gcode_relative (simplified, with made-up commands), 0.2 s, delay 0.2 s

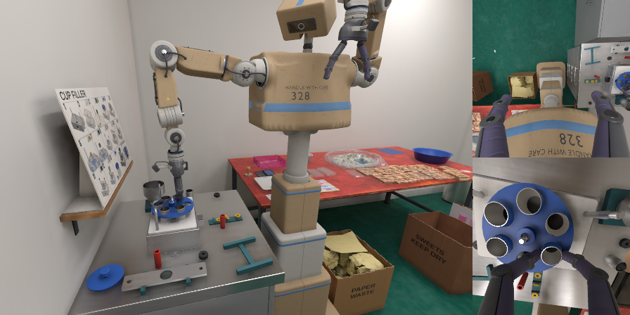R 96 -557 999, 0 0 -100, -99 -12 0, 30, tips 0 -23 146, 0 24 146. L 283 -15 1440, 0 0 -100, 0 -100 0, 126, tips 0 75 146, 0 -74 147. Base. Camera 941 -549 1409, -92 24 -30, 25 97 0

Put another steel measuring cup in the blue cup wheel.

T1 G91 G1 X0.3 Y0.0 Z0.0 A0.0 B0.0 C0.0 S35.2
T1 M100 (thumb) 0.0 -5.3 0.6
T1 M100 (index) 0.0 6.4 0.7
